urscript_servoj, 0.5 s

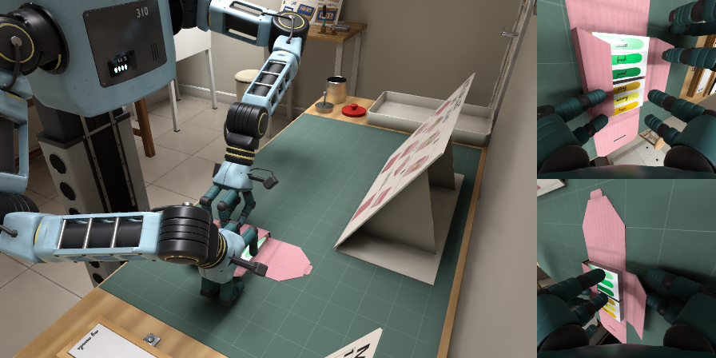R joints 20 36 -24 93 -106 85 -70, 462 -170 23, -1 59 -81, 2 -81 -59, 48, tips 19 -32 116, 19 32 116, -19 32 116, -19 -32 116. L joints 77 20 -106 101 -104 41 -4, 381 -99 35, 1 -52 -85, 2 -85 52, 47, tips 19 32 116, 19 -32 115, -19 -32 115, -19 32 115. Torso joints 681. Base. Camera 757 -598 552, -40 74 -55, 88 47 -1
servoj([0.3524, 0.6356, -0.4109, 1.6257, -1.8423, 1.4826, -1.2145]) # right
rq_move(146) # right
set_thumb([0.019, -0.032, 0.116]) # right
set_index([0.019, 0.032, 0.116]) # right
set_middle([-0.019, 0.032, 0.116]) # right
set_ring([-0.019, -0.032, 0.116]) # right
servoj([1.3503, 0.3430, -1.8529, 1.7676, -1.8182, 0.7207, -0.0711]) # left
rq_move(147) # left
set_thumb([0.019, 0.032, 0.116]) # left
set_index([0.019, -0.032, 0.115]) # left
set_middle([-0.019, -0.032, 0.115]) # left
set_ring([-0.019, 0.032, 0.115]) # left
set_torso([0.681])
set_base([0.000, 0.000, 0.0000])

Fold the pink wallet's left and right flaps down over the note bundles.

servoj([0.3839, 0.5907, -0.4279, 1.6837, -1.8901, 1.5218, -1.1183]) # right
set_middle([-0.019, 0.033, 0.116]) # right
servoj([1.3427, 0.3482, -1.8559, 1.7638, -1.8180, 0.7102, -0.0820]) # left
rq_move(138) # left
set_thumb([0.019, 0.032, 0.115]) # left
set_index([0.019, -0.039, 0.117]) # left
set_middle([-0.019, -0.039, 0.117]) # left
set_base([0.000, 0.000, 0.0001])
